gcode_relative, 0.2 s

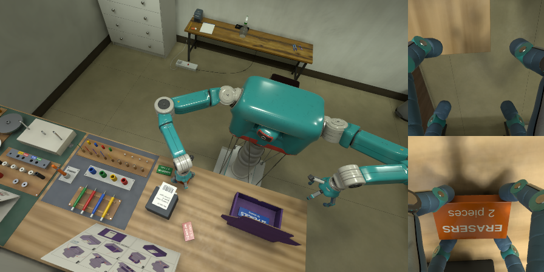R 457 -341 28, 0 0 -100, 78 63 0, 60, tips 0 -37 123, 38 0 123, 0 37 123, -39 0 123. L 351 266 205, 1 0 -100, -72 -70 0, 86, tips 0 50 123, 50 0 123, 0 -50 123, -49 0 123. Base. Camera 793 -191 1077, -51 -11 -85, -34 94 8

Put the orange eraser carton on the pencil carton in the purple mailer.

T1 G91 G1 X-19.2 Y0.1 Z21.3 A0.0 B0.0 C0.0 S45.4
T2 G91 G1 X0.0 Y0.0 Z0.0 A0.0 B0.0 C0.0 S86.7
